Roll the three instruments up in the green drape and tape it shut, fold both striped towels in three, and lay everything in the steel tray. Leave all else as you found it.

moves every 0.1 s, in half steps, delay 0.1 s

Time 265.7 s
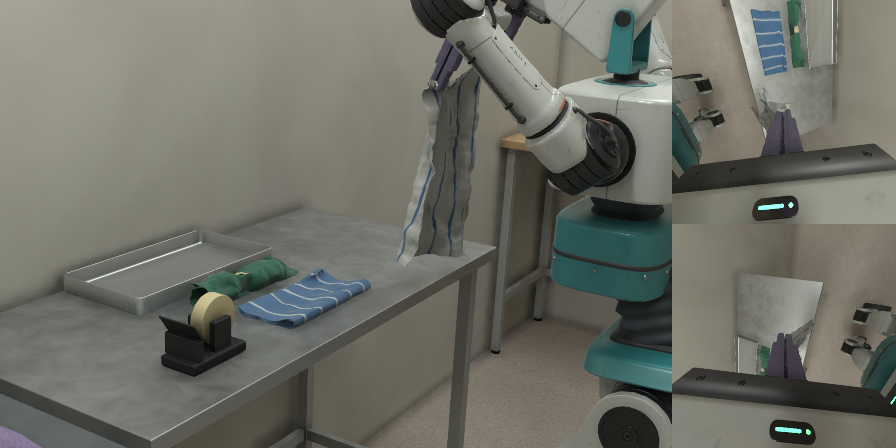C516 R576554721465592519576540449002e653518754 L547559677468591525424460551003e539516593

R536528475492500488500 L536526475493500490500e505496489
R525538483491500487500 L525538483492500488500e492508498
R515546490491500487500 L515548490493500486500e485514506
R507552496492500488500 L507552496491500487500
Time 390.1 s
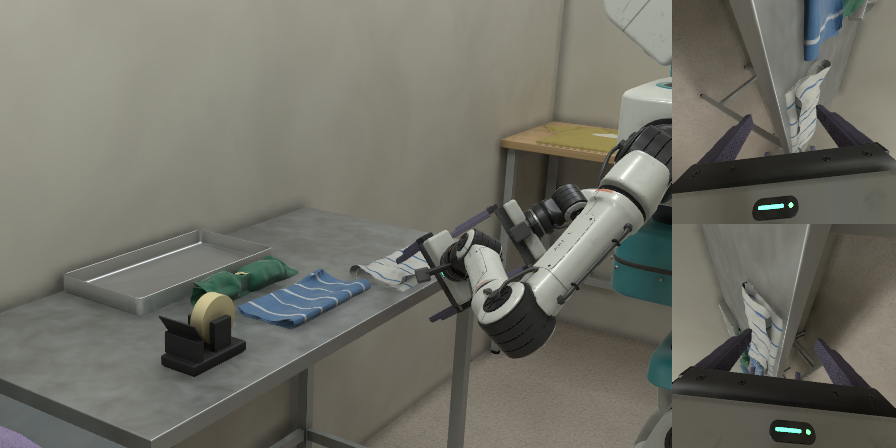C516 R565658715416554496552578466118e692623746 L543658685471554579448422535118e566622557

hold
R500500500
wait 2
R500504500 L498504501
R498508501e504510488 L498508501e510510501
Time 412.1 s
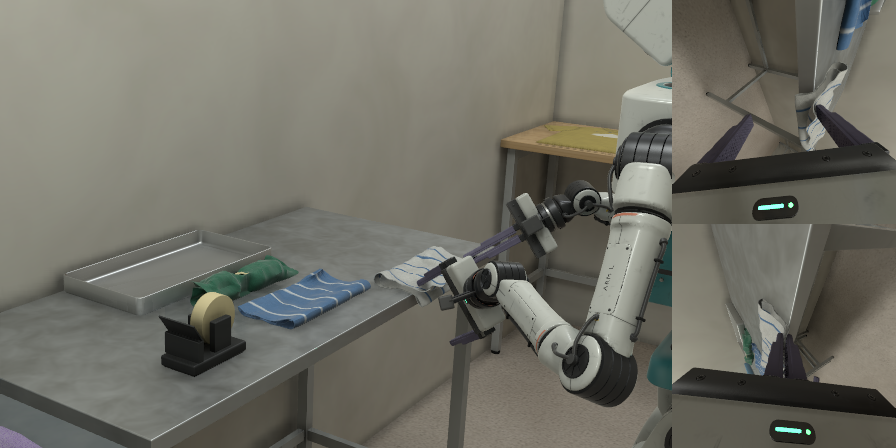C516 R571654718415552496550579466004e701637726 L554666678471553579449421534118e594637553

R502502499 L492486498
R502500499 L488482500
R502500499 L482480505
L475480509
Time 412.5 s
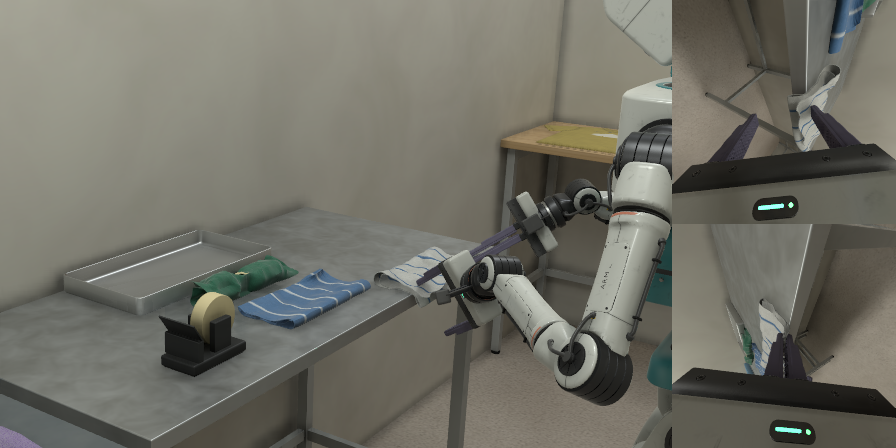C516 R572653718415553496551579466003e701637726 L552663678471553579449421534098e593637552

L472482511
L472484511
L473490513e473492513
L473494513
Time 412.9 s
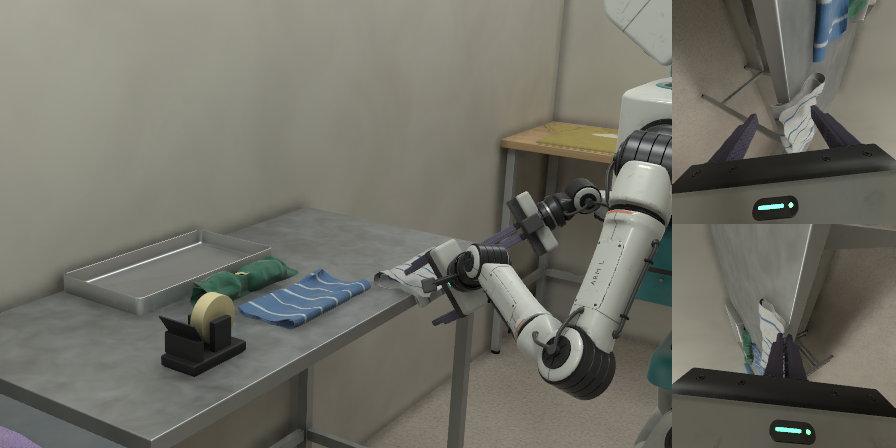C516 R572653718415553496551579465003e701637726 L545659680471553579449421534098e588636555

L475496513
L476496515
L478494514
L483492511
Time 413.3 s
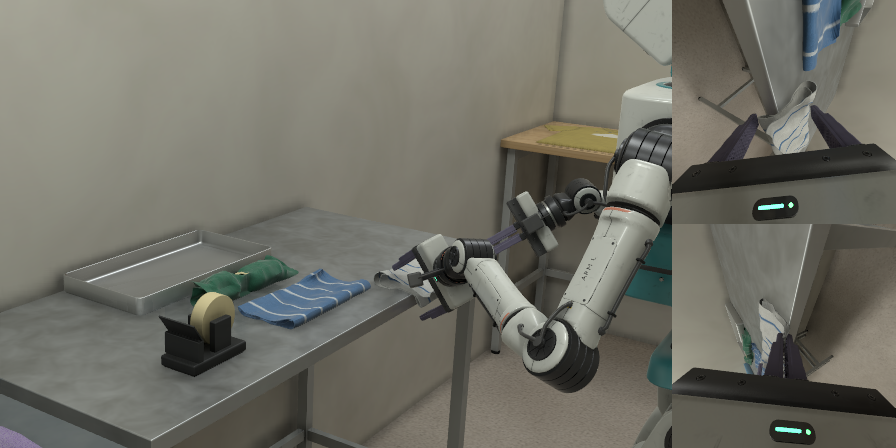C516 R572653718415553496551579465003e701636726 L540658684471553579449421534098e583635559

L492488505
L500488500
L505486497
L508488495
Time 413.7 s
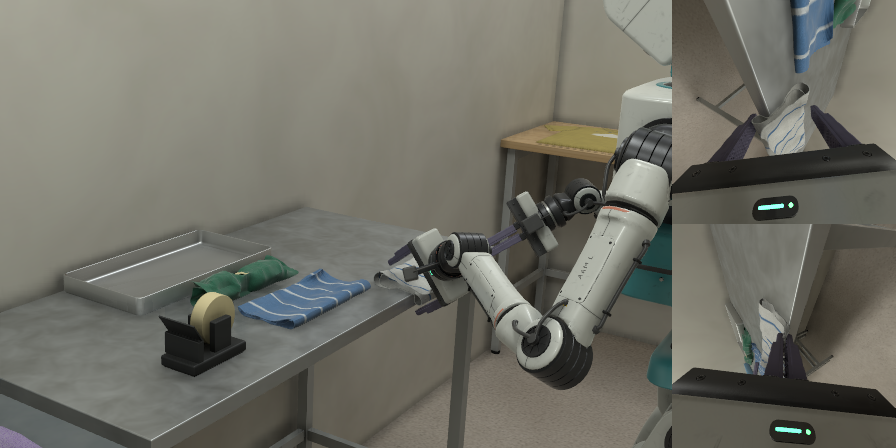C516 R572653718415553496551579465003e701636726 L538656684471553579449421534098e581635561

L508488495
L507486496
L503484498
L502484499
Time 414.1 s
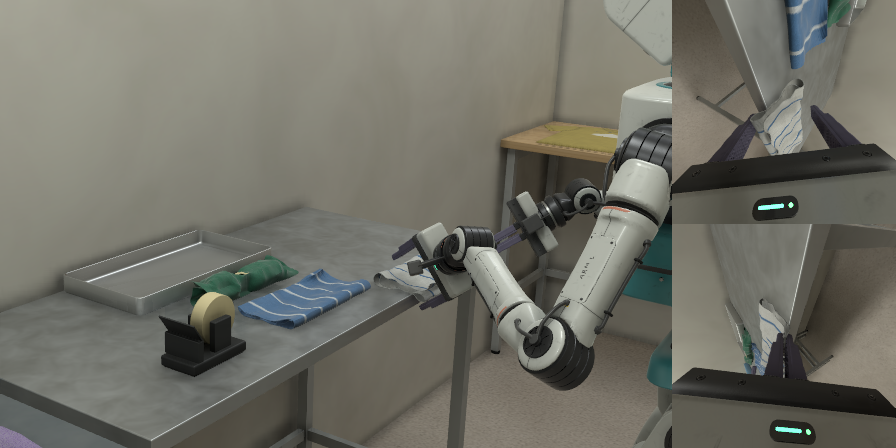C516 R572653718415553496551579465003e701636726 L540652683471553579449421534098e581635560

L502480499e487494499
L500478500
L498480501
L498482501
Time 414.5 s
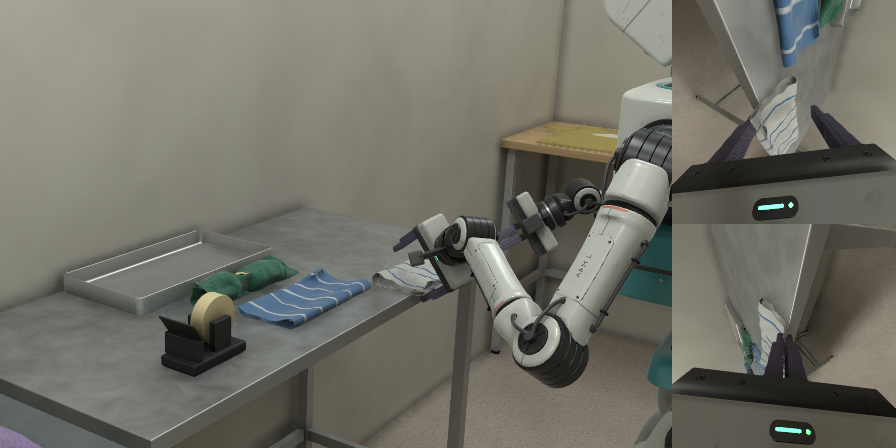C516 R572653718415553496551579465003e701637726 L540648683471553579449421534098e579634560

L498486501
L498490501
hold
hold
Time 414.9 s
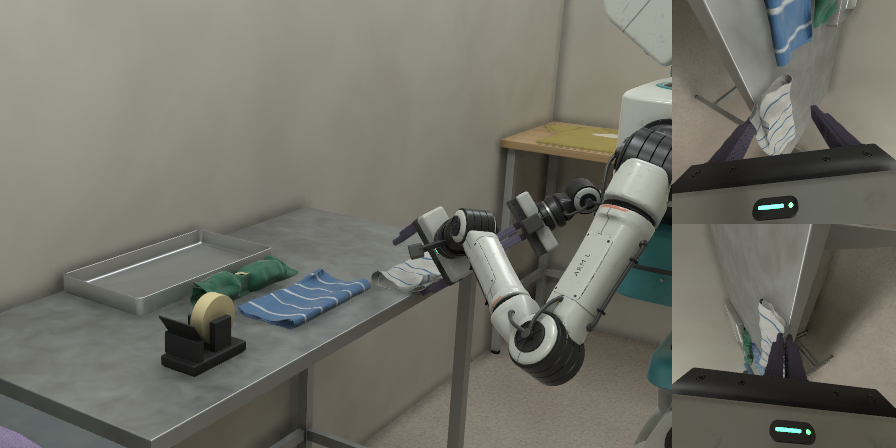C516 R572653718415553496551579465003e701637726 L540645683471553579449421534098e578633561

hold
L502502499500500500491
L503504498
L503506498
L505506497
L505506497500500500491
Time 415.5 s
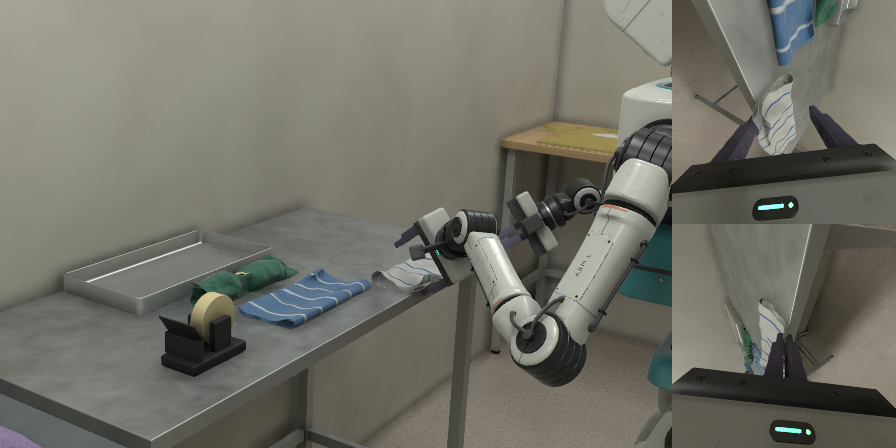C516 R572653718415553496551579465003e701637726 L541646683471553579449421534093e579633560

L505506497
L505506497500500500491
L505506497
L505506497500500500491
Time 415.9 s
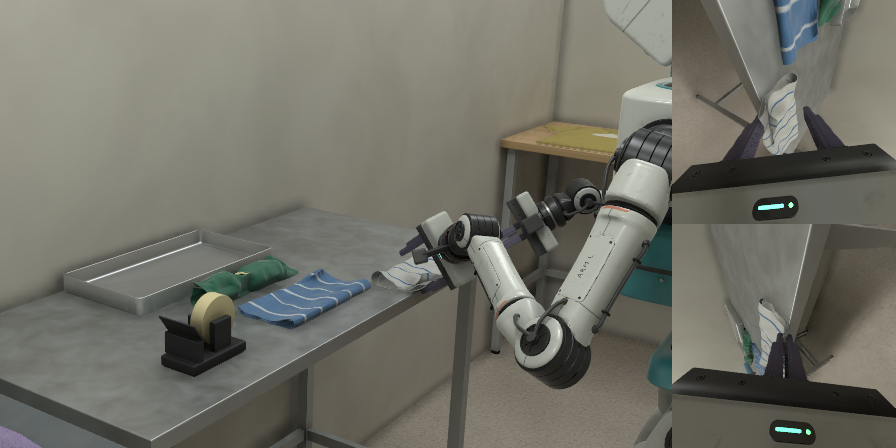C516 R572653718415553496551579465003e701637726 L542647682471553579449421534071e580634559

L505508497
L507508496499500498491
L507508496
L505508497500500500491
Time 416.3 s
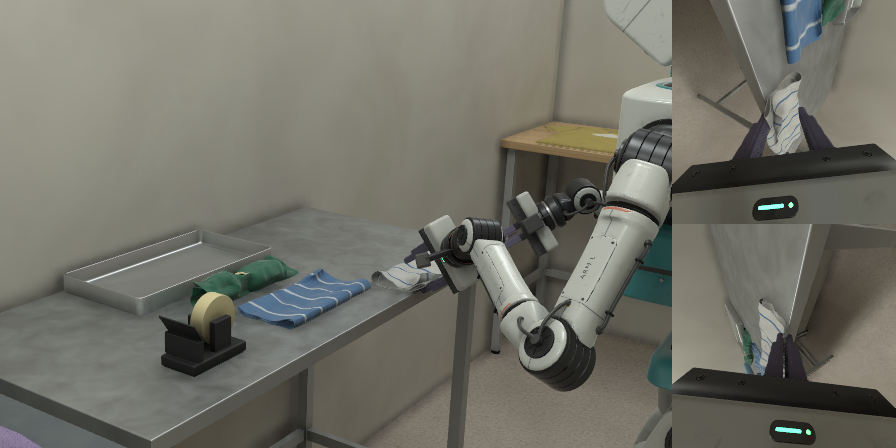C516 R572653718415553496551579465003e701637726 L543649681471554579449421534053e581634558

L503508498
L505506497500500500491
L505508497
L505508497500500500491
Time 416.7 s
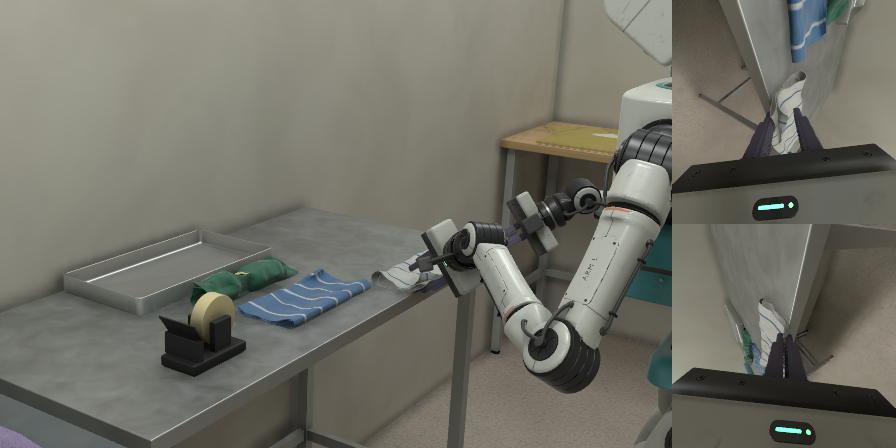C516 R572653718415553496551579465003e701637726 L544650681471554579449421534036e583634557

L505508497
L505506497500500500491
L505506497
L505508497500500500492
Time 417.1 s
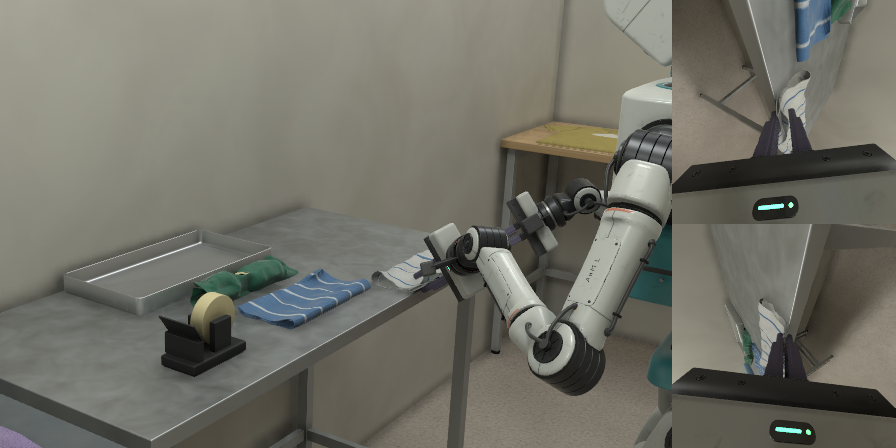C516 R572653718415553496551579465003e701637726 L545652680471553579449421534017e584635556

L503508498
L502504499500500500496
hold
L502502499500500500497
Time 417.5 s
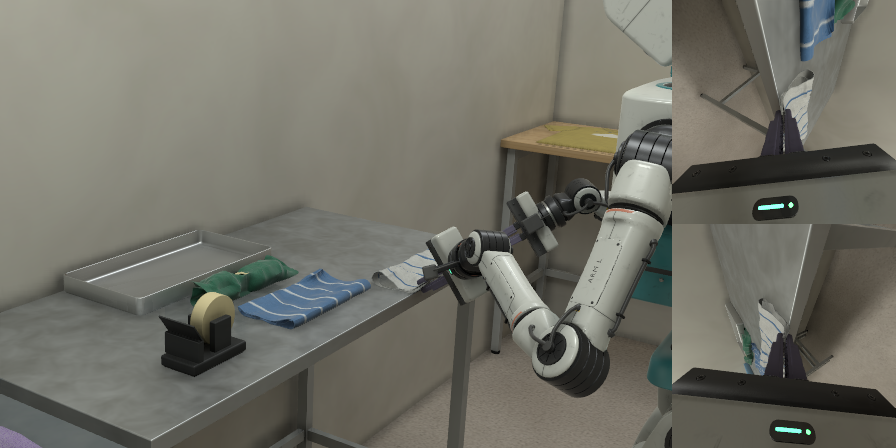C516 R572653718415553496551579465003e701637726 L546653679471553579449421534004e585635555

Le495494496
hold
hold
R500498500 L497498499
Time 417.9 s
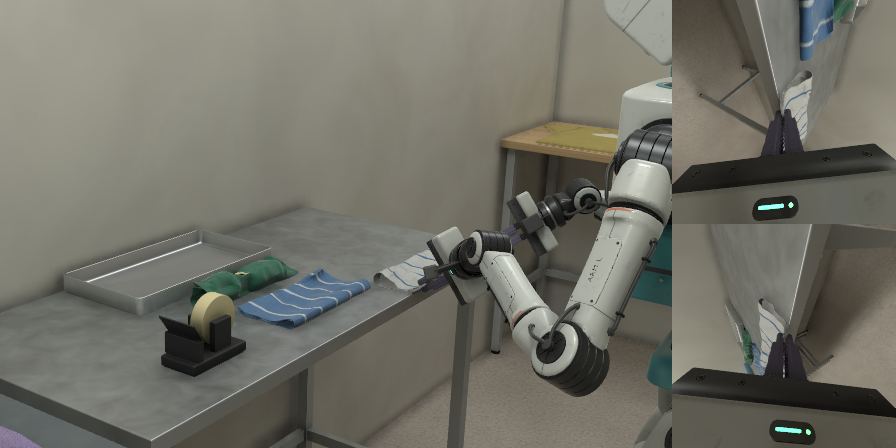C516 R572653718415553496551579465003e701637726 L546653679471553580449421534003e585634555

R498492501 L497492499
R497484502 L496484500
R496476505 L493474504
R494470506 L492470505499500498500
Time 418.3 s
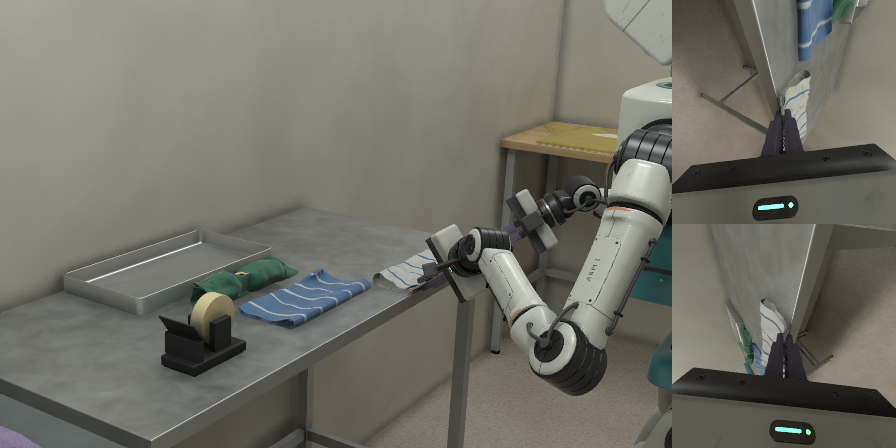C516 R571651718416554496551578465003e700637727 L546652679471553579449421534003e584634555

R491468508 L487468506
R486466511499500498500 L484466508
R483466514e465488527 L483466511499500498500
R481466515499500498500e465488527 L482466512
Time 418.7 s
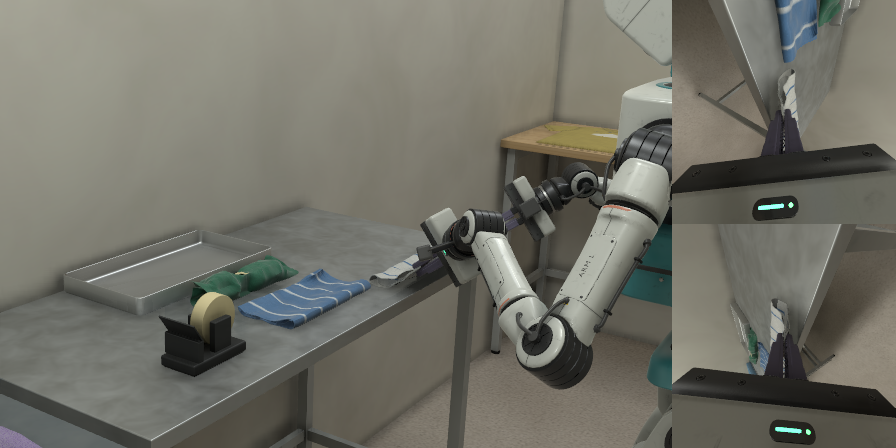C516 R570644720416554496552578465003e696636730 L543644680471554579448422535003e579633558

R483466514498500497500e465492520 L480466510499500498500
R484462513 L480462510498500497500
R483460511498500497500 L483460511498500497500
R483458511498500497500 L484458513498500497500e462482527
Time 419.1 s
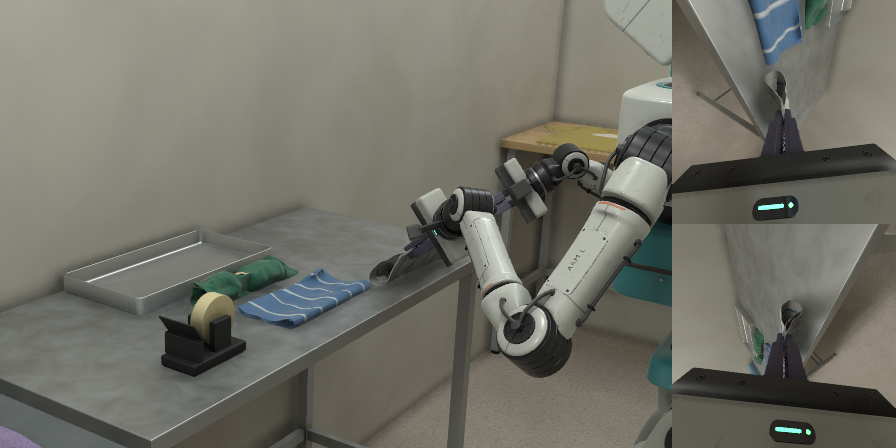C516 R566637723417556495553577464003e688634735 L539636683472556578447423536003e573631564

R483454511497500495500 L483454511497500495500e461478528
R486454511497500495500 L485452510497500495500
R487452509497500495500 L487452509497500495500
R490450506497500495500 L490452506497500495500
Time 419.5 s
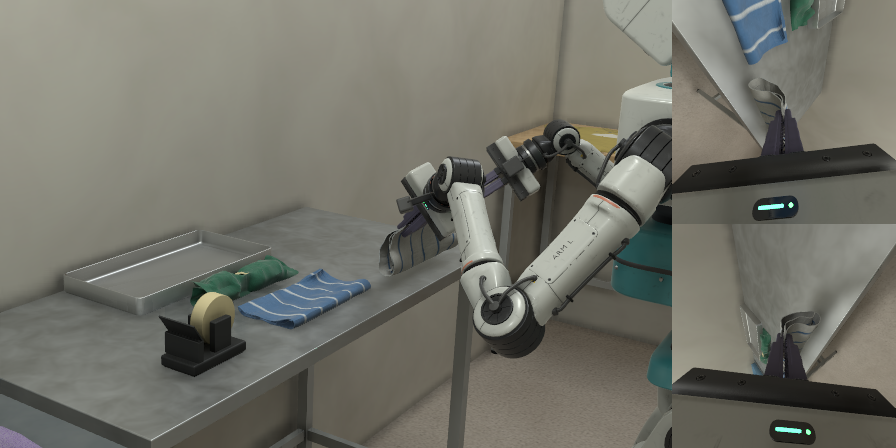C516 R562627725419558494556574463003e678630739 L535626685474558577444426537003e565626571

R492448505 L492448505498500497500
R495446503498500497500 L495446503498500497500
R497444502498500497500 L497444502498500497500
R497448502498500497500 L498448501498500497500
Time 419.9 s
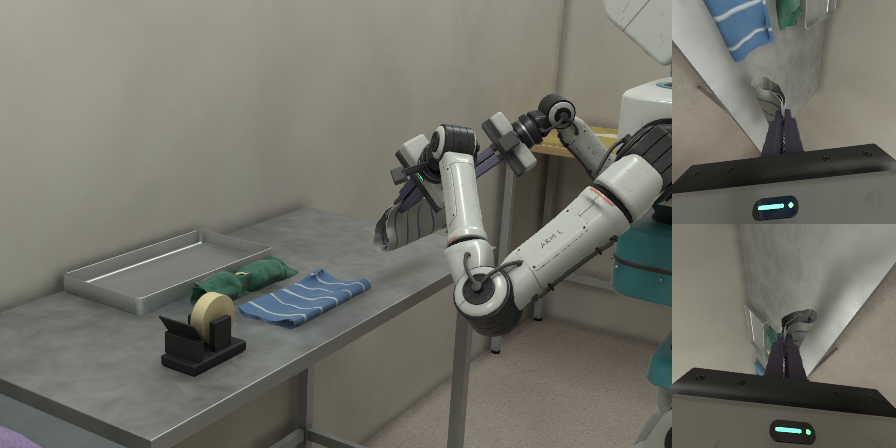C516 R560617726421560493558572461003e668625743 L534616686476560576442428539003e558621578

R498454501 L498454501
R500464500499500498500 L498464501499500498500
R500474500 L500474500
L500486500
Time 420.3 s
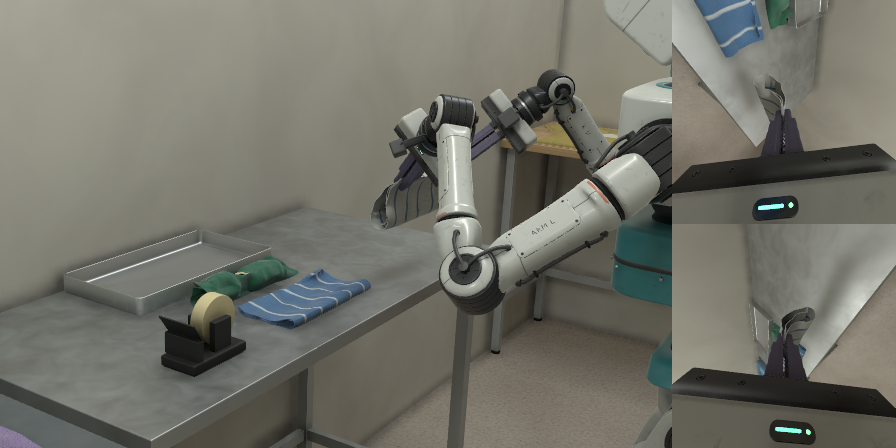C516 R560606726422562492560570460003e660619746 L533605687477562575441430540003e553616583

R500496500
hold
hold
hold
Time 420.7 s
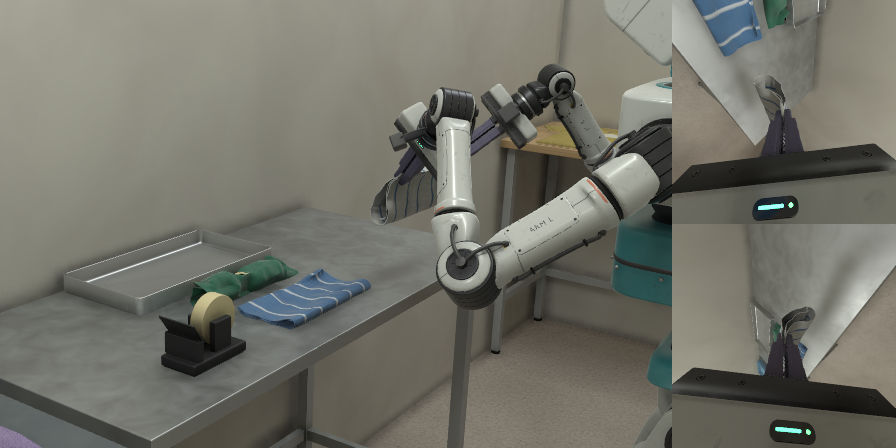C516 R560603726422562492560569460003e659618747 L533603687477562575440430540003e552615584

hold
hold
hold
hold
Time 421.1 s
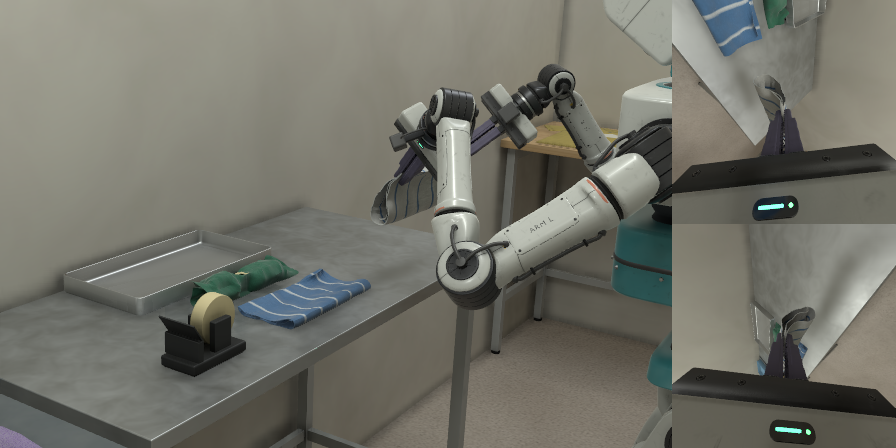C516 R560603726422562492560570460003e659618747 L533603687477562575440430540003e552615584

B501500503
B502500511
B503500520
B504500529
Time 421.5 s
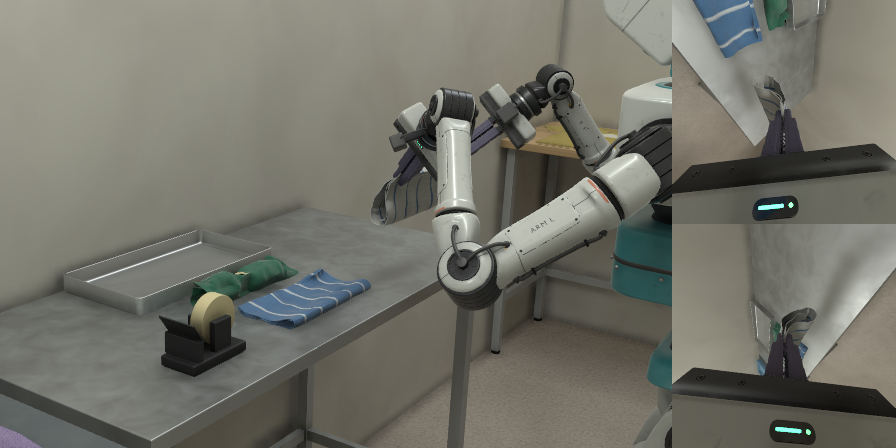C516 R558603725422562491560570461003e657618747 L532603685476562575440430539003e553615582

R499500498 L499500498 B505500537
B505500544
B506500551
R499500498 B507501558
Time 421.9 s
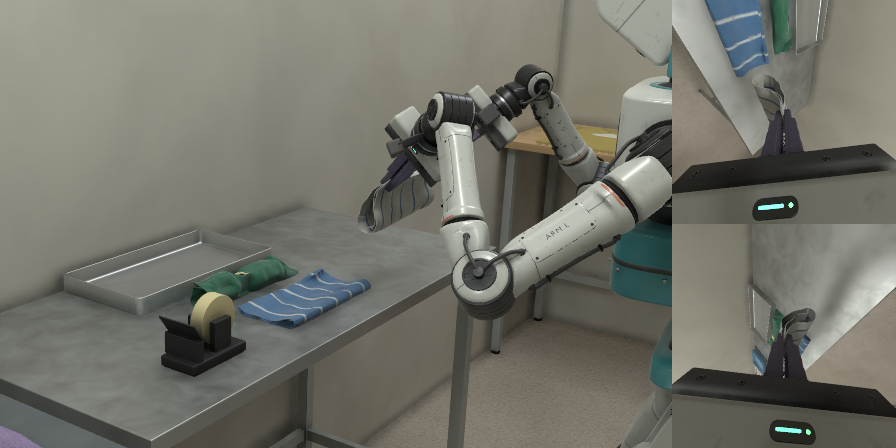C516 R547603714424562482564569468003e643618747 L525603672468562572436430532003e557615572

L499500498 B508501564
B509501569
B510500573
B510500576
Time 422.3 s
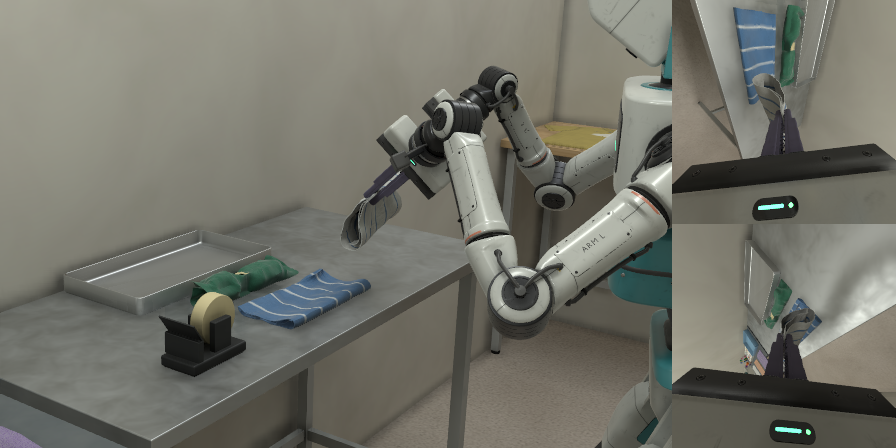C516 R529603692429562468569569481003e617618742 L517603646455562564431430519003e568615554

R500500500500498500500 B510501579
B510501580
L500500498 B510501579
B510501578
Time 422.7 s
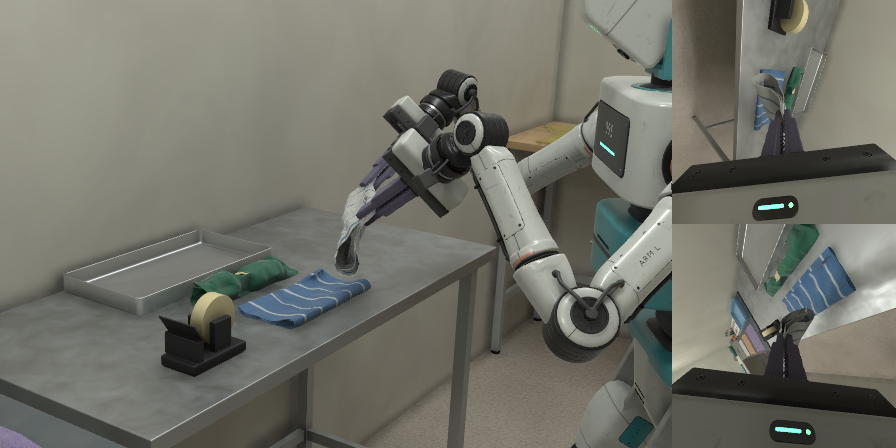C516 R514603660439563451572569499003e587618731 L513603613441562551428430502003e585615536

B509501577
B509500574
B509500570
L500500502 B508501565
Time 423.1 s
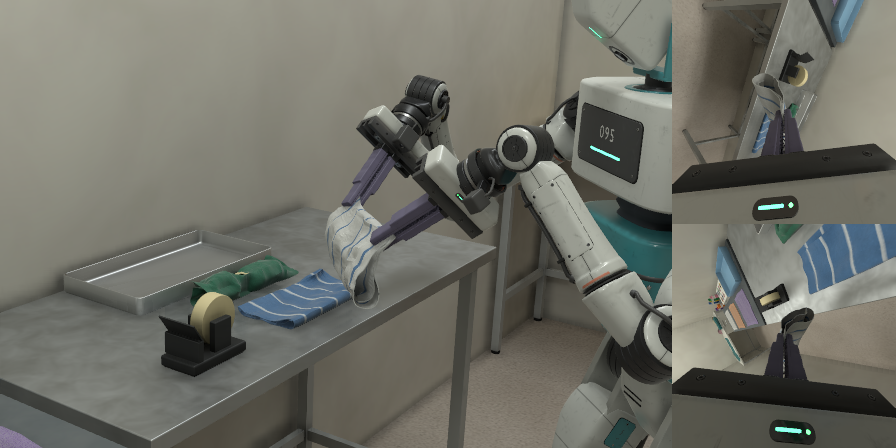C516 R508603627453563438570569516003e562618713 L518603580430562536430430485003e606615523

B507501559
B507500553
B506500546
R499500502 B505500538
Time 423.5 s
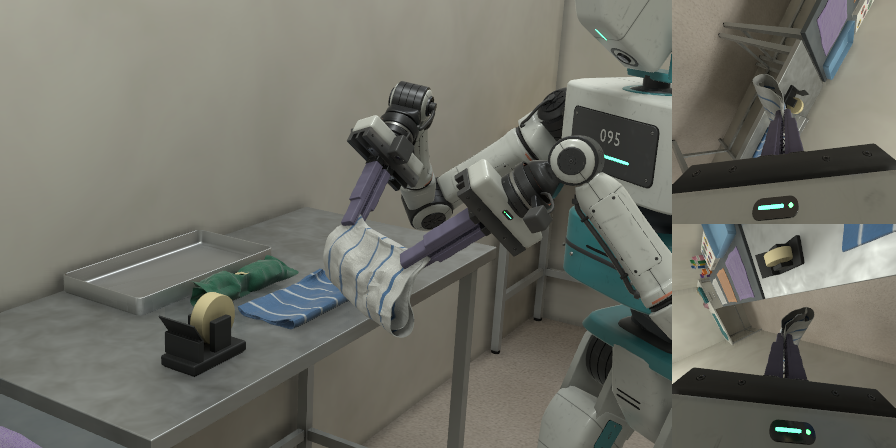C516 R508603603464563431566569528003e545618694 L526603559425562524434430473003e624615516

L499500502 B504500530
B503500522
R498500504 B502500513
L499500502 B502500505
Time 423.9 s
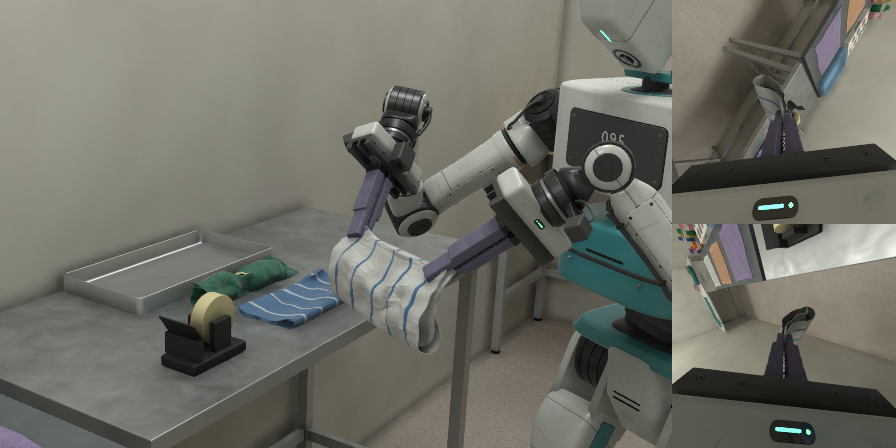C516 R510603586472562427563569535003e538618684 L533603545423562514437430466003e634615514

B508500501
R499500502500502500500 B519500500
B533500500
B545500500
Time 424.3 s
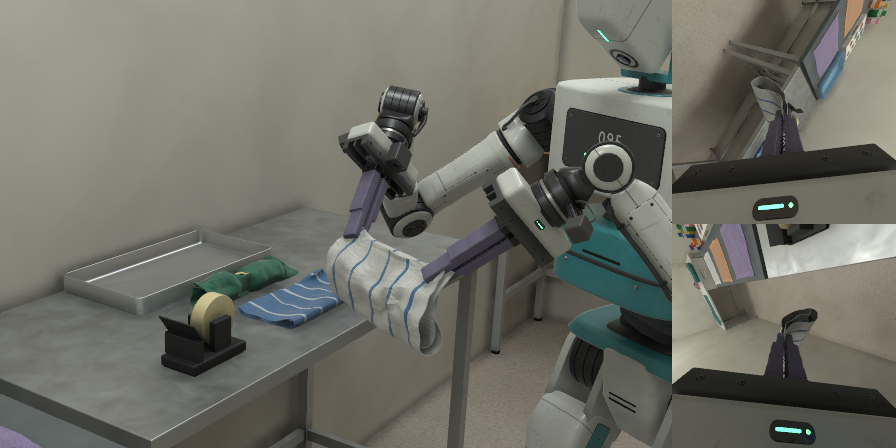C516 R507603584472562427562570535003e534618681 L531603542423562513438430465003e631615512

B554500500
B559500500
B561500500
B559500500
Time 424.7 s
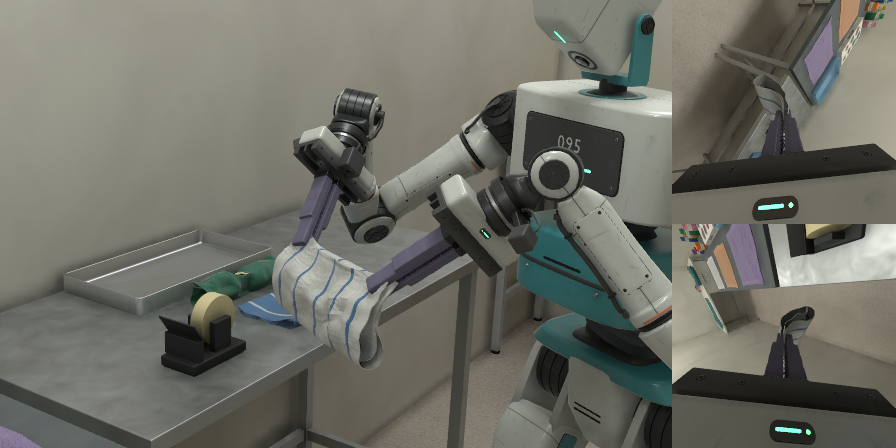C516 R487603572472562427563569535003e515618670 L511603530423562514437430465003e611615501

B555500500
B549500500
B540500500
B529500500
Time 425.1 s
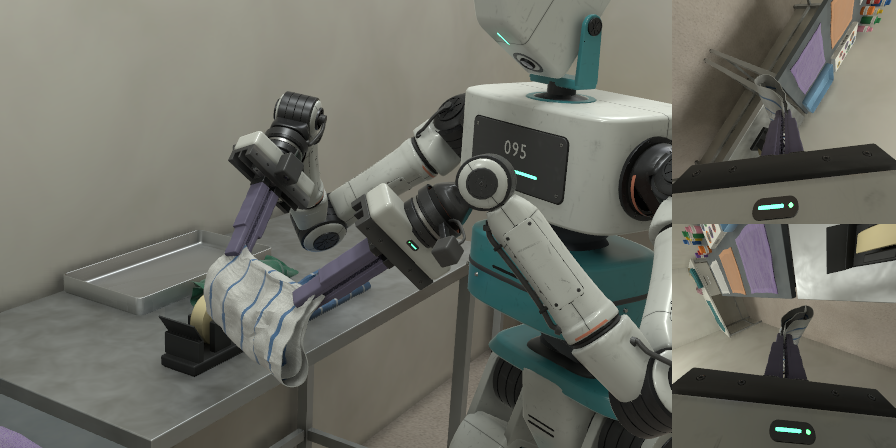C516 R466603559472562427563569535003e493618657 L489603518423562514437430465003e590615488

B515500500
B504500499
B500500493
B501500484
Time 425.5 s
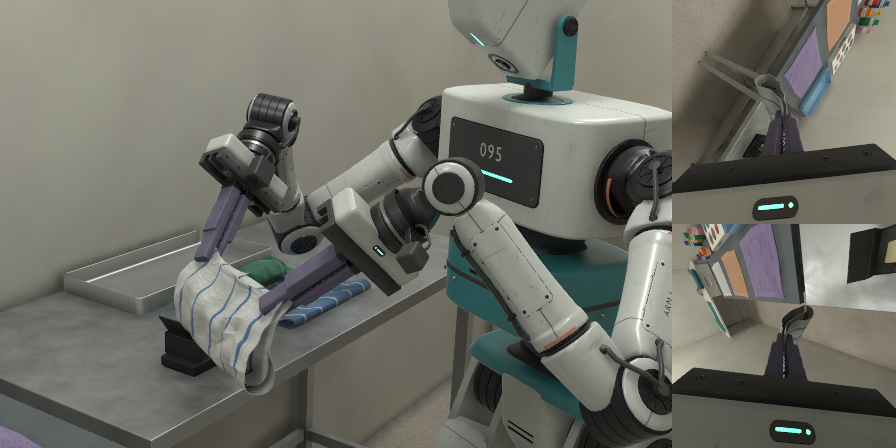C516 R458603555472562427563569535003e486618653 L482603513423562514437430465003e583615484

B503500475
B504500467
L499500502 B505500459
R499500502 B505500452
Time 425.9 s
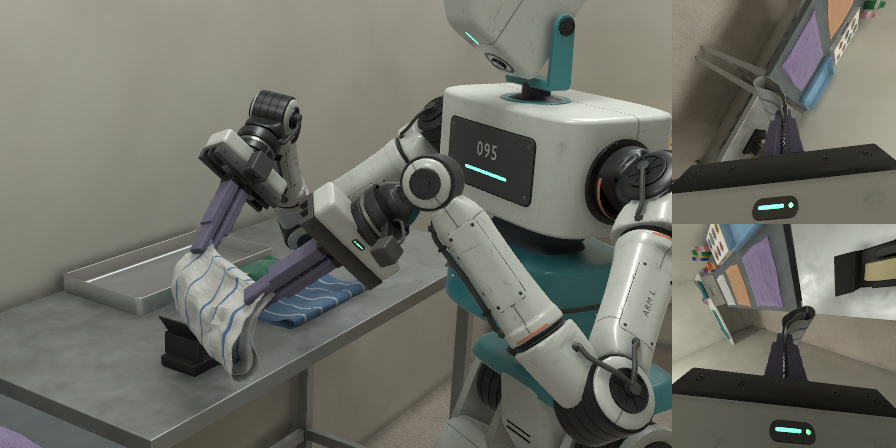C516 R455603564467562429565569531003e489618660 L475603521424562519435430470003e573615484

B506500445
L499498502 B507500439
R499500502 B508499434
B508499430
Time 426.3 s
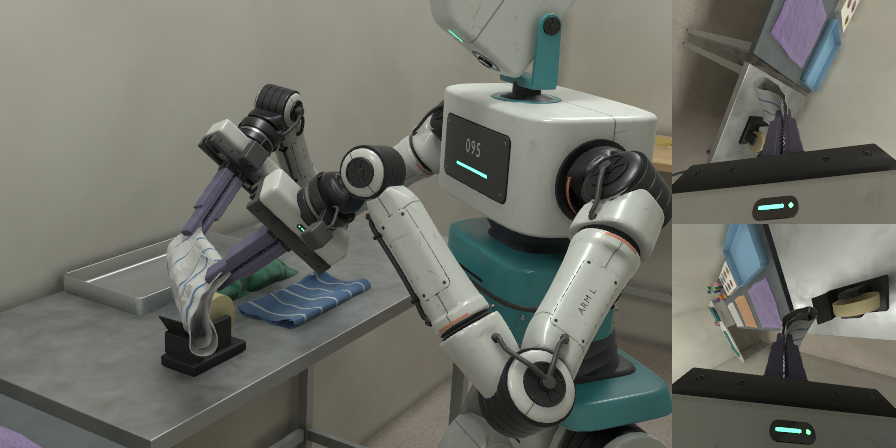C516 R448603586455562436569570519003e498618675 L461603540428562532431430481003e551615488

B508499426
R502500500 L502500500500502500500 B508500423
B508500421
L500500500 B509499420
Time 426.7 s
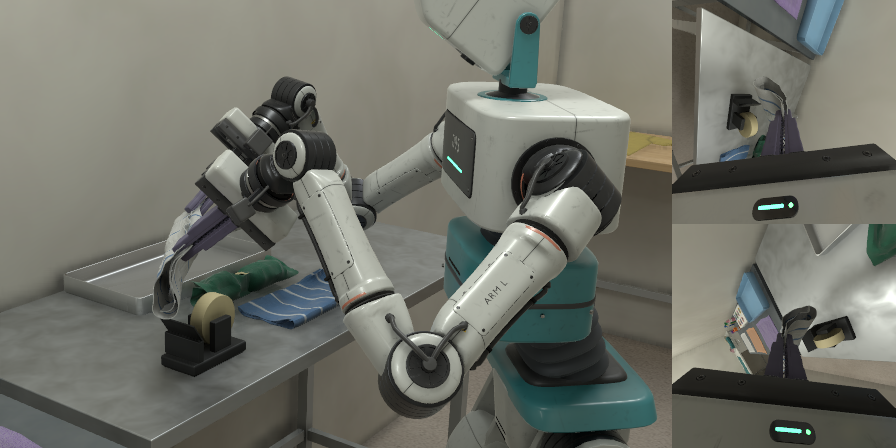C516 R445603618442562448572569503003e514618692 L447603570438562547428430497003e523615498

B509499420
B508499422
B508500424
B508500427
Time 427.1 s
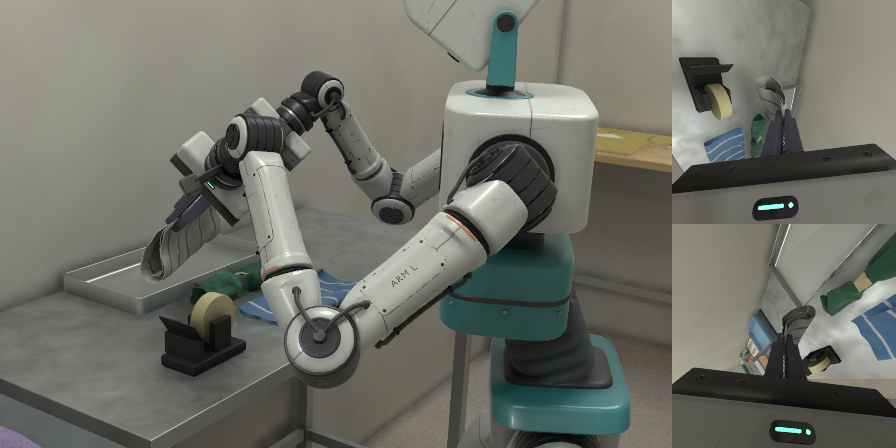C516 R450603651431562463570569485003e535618707 L440603605452563561430431515003e496615516

B508500431
B507499436
B506499441
B505500448
